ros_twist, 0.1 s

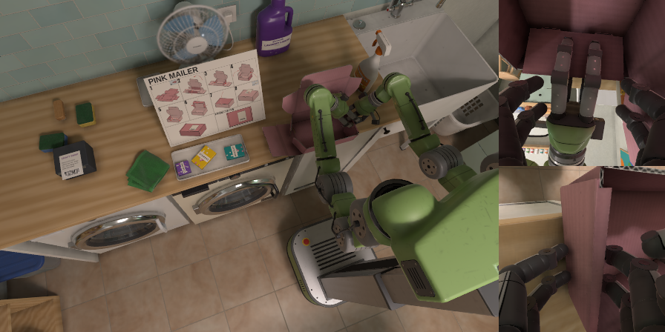R 517 -72 932, 8 44 -90, 2 90 44, 23, tips 19 -23 146, 18 16 146, -18 14 146, -18 -22 146. L 522 -60 1010, -1 -72 -69, 100 2 -3, 88, tips 19 52 147, 18 -52 146, -18 -52 147, -18 52 147. Base. Camera 64 549 2021, 34 -14 -93, -34 -94 2

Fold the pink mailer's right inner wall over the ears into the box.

right_twist: {linear: {x: 0.000, y: 0.000, z: 0.000}, angular: {x: 0.00, y: 0.00, z: 0.00}}
right_gripper: {position: 0.025}
right_thumb: {thumb_x: 0.000, thumb_y: 0.000, thumb_z: 0.000}
right_index: {index_x: 0.000, index_y: 0.000, index_z: 0.000}
right_middle: {middle_x: 0.000, middle_y: 0.000, middle_z: 0.000}
right_ring: {ring_x: 0.000, ring_y: -0.012, ring_z: -0.003}
left_twist: {linear: {x: 0.001, y: 0.159, z: 0.014}, angular: {x: 0.08, y: 0.08, z: 0.10}}
left_gripper: {position: 0.082}
left_thumb: {thumb_x: 0.000, thumb_y: -0.039, thumb_z: 0.000}
left_index: {index_x: 0.000, index_y: 0.050, index_z: 0.001}
left_middle: {middle_x: 0.000, middle_y: 0.041, middle_z: 0.000}
left_ring: {ring_x: 0.000, ring_y: -0.032, ring_z: 0.001}
cmd_vel: {linear: {x: 0.000, y: 0.000}, angular: {z: 0.00}}
